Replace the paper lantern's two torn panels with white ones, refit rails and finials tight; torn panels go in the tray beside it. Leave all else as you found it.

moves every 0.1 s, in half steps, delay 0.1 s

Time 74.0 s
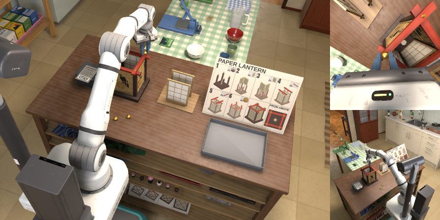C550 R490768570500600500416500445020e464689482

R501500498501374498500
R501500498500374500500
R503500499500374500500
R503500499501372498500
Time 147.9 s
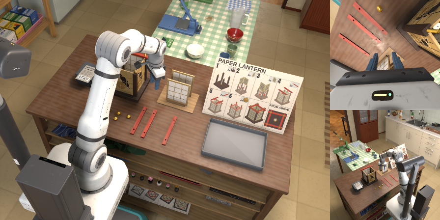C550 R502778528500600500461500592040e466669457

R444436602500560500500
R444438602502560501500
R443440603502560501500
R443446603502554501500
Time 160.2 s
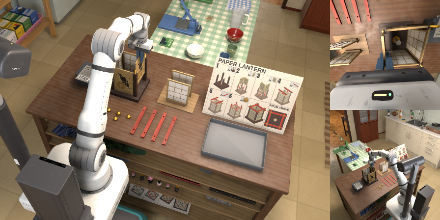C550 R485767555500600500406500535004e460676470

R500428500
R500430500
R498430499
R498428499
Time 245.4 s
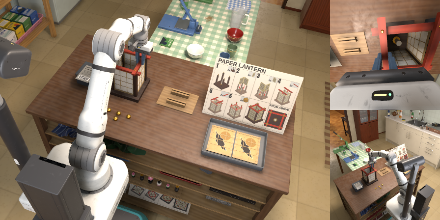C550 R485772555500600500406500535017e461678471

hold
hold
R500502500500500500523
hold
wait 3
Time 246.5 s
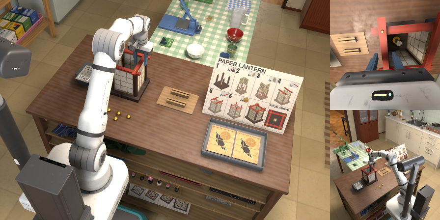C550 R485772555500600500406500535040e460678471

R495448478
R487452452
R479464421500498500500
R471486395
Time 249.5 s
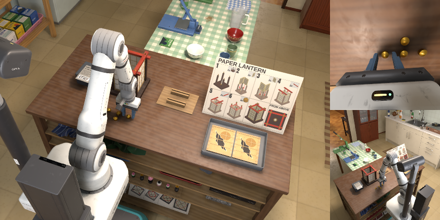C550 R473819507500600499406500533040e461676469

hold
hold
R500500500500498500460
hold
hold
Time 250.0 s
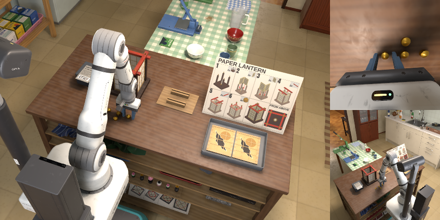C550 R473820507500600499405500533040e461676469

hold
hold
hold
hold
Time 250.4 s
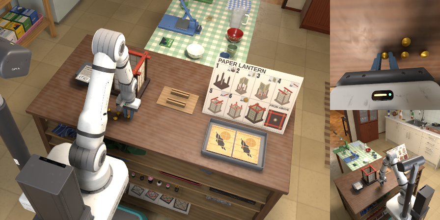C550 R473820507500600499405500532020e461676470

hold
R500482500
R500460500500498500500
R500432500502480501500
R500414500500456500500
R501402503500424500500
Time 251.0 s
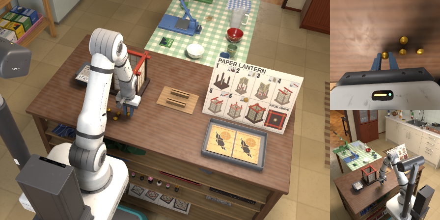C550 R473813507499600500404500528020e459672464

R501398506500400500500
R503396511500388500500
R505396515500386500500
R503400518500386500500
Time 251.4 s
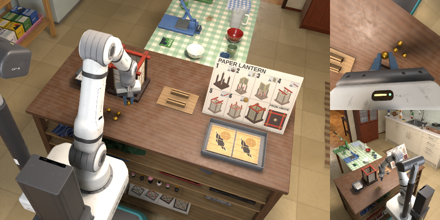C550 R473792509499600500406499465020e455663449

R505400522500384500500
R506402528500384500500
R508402533500384500500
R510406541500386500500
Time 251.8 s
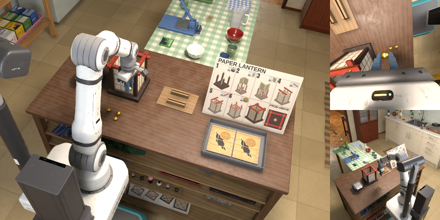C550 R474772513500600500460500408020e451660439

R510410549500386500500
R512418560500386500500
R514430568500386500500
R517458572500398500500
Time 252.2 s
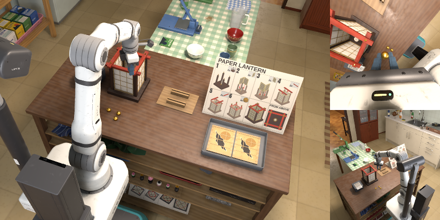C550 R476753522500600499538500408020e451659439

R515490571502416501500
R513532558502442501500
R511560542502464501500
R505568522501484498500
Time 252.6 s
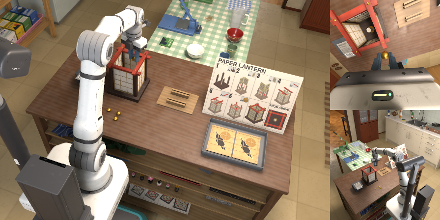C550 R479750536499600499584500445020e454664450

R502560508
R500540500
R500524500
R500510500
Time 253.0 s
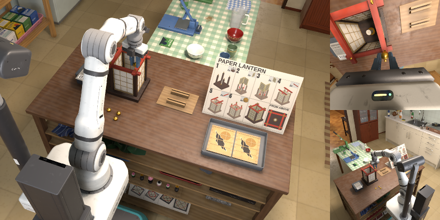C550 R480762539500600500587500452020e456667456

hold
hold
hold
hold
R498510499
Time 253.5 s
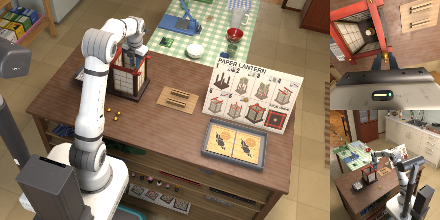C550 R480764539500600500587500451020e456667457

R499520497
R498524499
R500518500
hold
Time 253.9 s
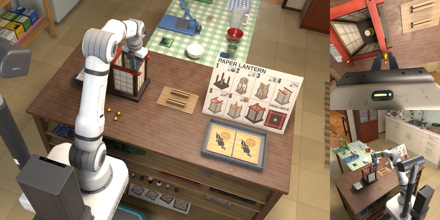C550 R480767539500600500587500451020e456668457

hold
hold
R498500499500528500500
R498500499500560500500
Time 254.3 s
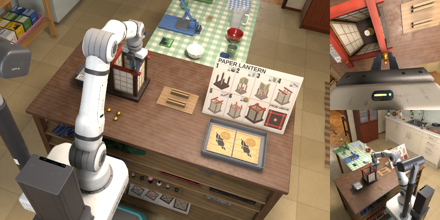C550 R480768539500600500587500451020e456668458

R498500499500594500500
R500500500500614500500
R500500500500624500500
R500500500500626500500
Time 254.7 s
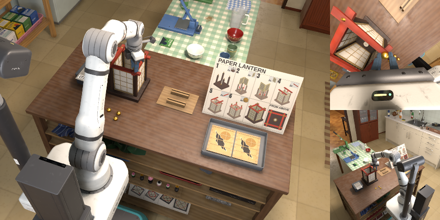C550 R479768539500600500537500407020e456668458

R500500500500626500500
R501500498500626500500
R501500498500628500500
R501500498500628500500
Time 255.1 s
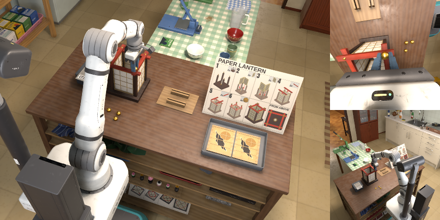C550 R479768540500600500451500413020e456668458

R501500498500626500500
R501500498500626500500
R501500498500628500500
R501500498500628500500
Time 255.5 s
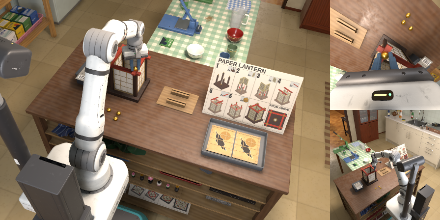C550 R480768540500600500402500483020e456668458

R499500497500626500500
R499500497500626500500
R499500497500626500500
R499500497500628500500
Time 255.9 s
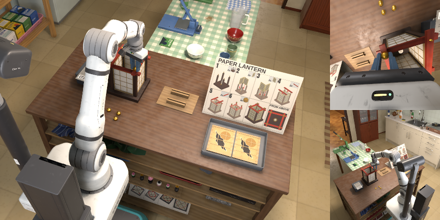C550 R480768540500600500424500565020e456668458

R499500497500628500500
R499500497500626500500
R497500498500626500500
R497500498500626500500
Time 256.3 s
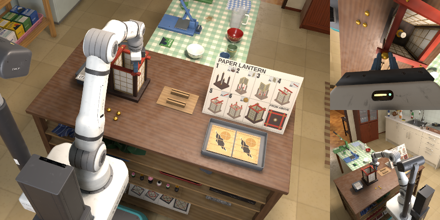C550 R480768539500600500502500600020e456668458

R497500498500628500500
R497500501500628500500
R497500501500626500500
R497498501500622500500
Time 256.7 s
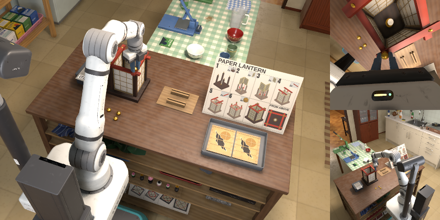C550 R480768539500600500579500561020e456668458

R499496502500606500500
R499496502500584500500
R499496502502548501500
R499496502502520501500
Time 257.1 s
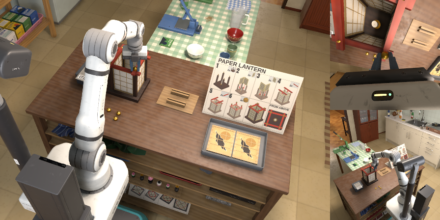C550 R480768539500600499600500497020e456668458

hold
hold
hold
R499498502500472500511
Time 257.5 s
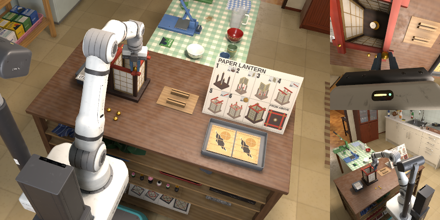C550 R480768539500600499600500493020e456668458

R499498502500440500500
R499498502502408501500
R500500500502388501500
R501500498500376500500
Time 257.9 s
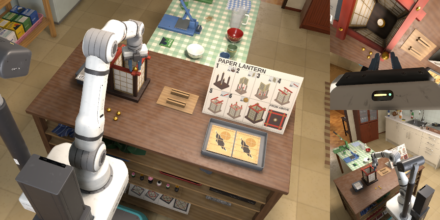C550 R479768539500600500592500538031e456668458

R500500500500374500500
R500500500500372500500
R500500500500372500500
R501500498500374500500
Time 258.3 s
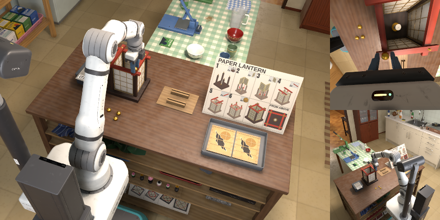C550 R480768539500600500529500596031e456668458

R500500500500374500500
R500500500500374500500
R500500500500372500500
R500500500500374500500
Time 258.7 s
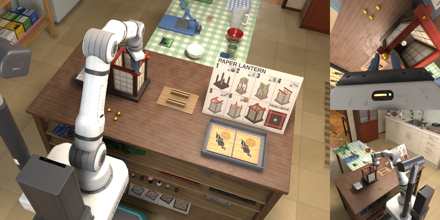C550 R480768539500600500444500583031e456668458

R501500498500374500500
R500500500500374500500
R498500499500372500500
R500500500500372500500
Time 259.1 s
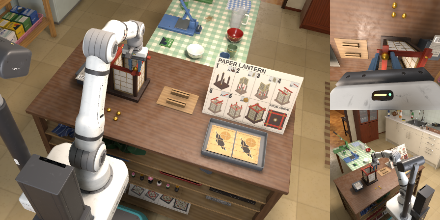C550 R480768539499600500400499509031e456668458

R500498500500374500500
R500498500501374498500
R500500500501374498500
R501500498500374500500
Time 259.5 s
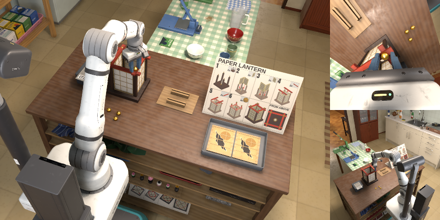C550 R480768539500600500430500429031e456668458

R500500500500378500500
R500500500500396500500
R498500499500424500469
R500498500500480500500
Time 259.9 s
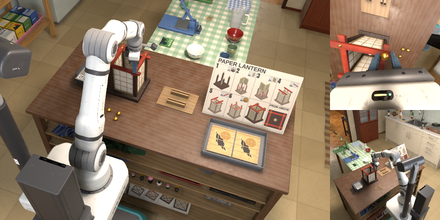C550 R480768539500600500501500400031e456668458

R500500500500538500500
R500500500500586500500
R499500497500614500500
R499500497500624500500
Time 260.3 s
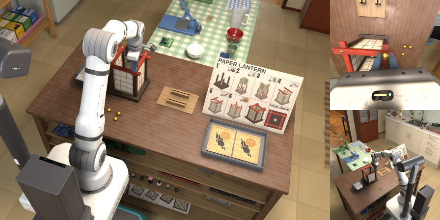C550 R480768539500600500470500405020e456668458

R499500497500626500500
R499500497500628500500
R499500497500628500500
R499500497500626500500
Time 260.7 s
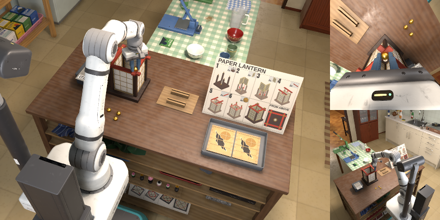C550 R480768539500600500407500463020e456668458

R499500497500626500500
R499500497499626502500
R499500497499626502500
R498500499499628502500
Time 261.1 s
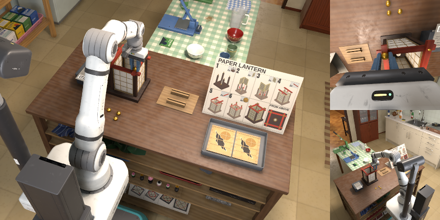C550 R480768539500600500412500548020e456668458

R498500499500628500500
R498500499500626500500
R498500499500626500500
R498500499500626500500
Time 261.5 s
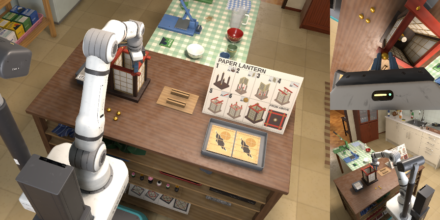C550 R480768539500600500482500598020e456668458

R498500499500628500500
R498500499500628500500
R498500499500626500500
R498500499500626500500
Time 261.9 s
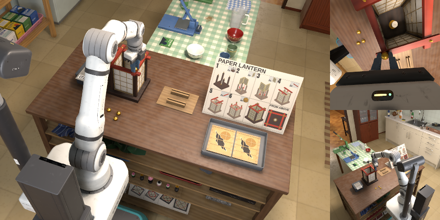C550 R480768539500600500565500576020e456668458

R498500499500624500500
R498500499500606500500
R500500500500580500500
R500500500500544500500
